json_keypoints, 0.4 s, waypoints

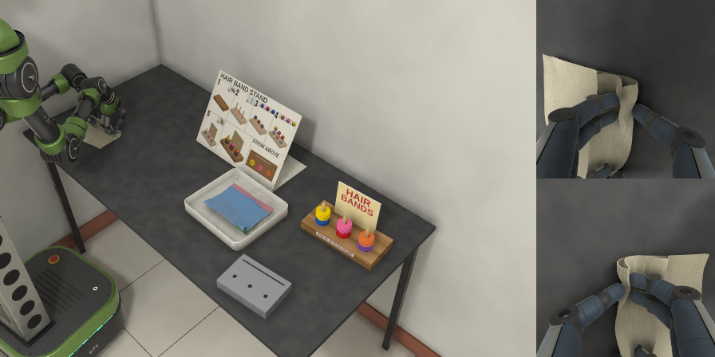R 533 9 796, -12 -1 -99, -99 0 12, 4, tips 0 -9 142, 12 11 144, -12 12 144. L 540 130 798, -12 0 -99, 99 2 -12, 15, tips 0 16 144, 12 -16 146, -12 -17 146. Base. Camera -557 -1543 2214, 59 42 -69, 58 -81 0
{"right": {"points": [547.8, 9.7, 914.8, 545.3, 9.0, 794.2, 521.6, 9.0, 797.1], "thumb": [0.0, -9.4, 141.6], "index": [11.5, 11.5, 144.0], "middle": [-11.5, 11.6, 143.9]}, "left": {"points": [553.9, 130.2, 917.0, 557.5, 130.4, 795.8, 522.5, 129.8, 799.8], "thumb": [0.0, 15.6, 144.5], "index": [11.5, -16.2, 146.4], "middle": [-11.5, -17.2, 146.0]}, "base": [0.0, 0.0, 0.000]}

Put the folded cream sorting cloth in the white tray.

{"right": {"points": [544.9, 9.5, 915.3, 541.5, 8.8, 795.0, 521.6, 8.8, 797.2], "thumb": [0.0, 1.6, 137.8], "index": [11.5, 1.7, 141.5], "middle": [-11.5, 1.7, 141.3]}, "left": {"points": [548.8, 130.9, 915.0, 546.4, 130.8, 794.7, 526.6, 130.4, 796.7], "thumb": [0.0, -2.1, 136.9], "index": [11.5, -1.8, 140.8], "middle": [-11.5, -2.6, 141.1]}}
